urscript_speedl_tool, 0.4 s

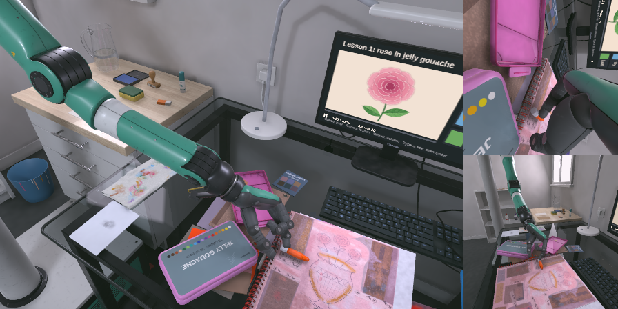R 124 620 426, 40 62 -67, 77 17 62, 18, tips 21 31 154, 22 85 155, 8 54 93. Camera 1411, 2 63 78, 100 -2 0

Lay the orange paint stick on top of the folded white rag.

speedl(in_tool([0.008, -0.005, -0.010, 0.00, 0.00, 0.00]), a=5)
rq_move(217)
set_thumb([0.000, 0.000, 0.000])
set_index([0.000, 0.000, 0.000])
set_middle([0.000, 0.000, 0.000])
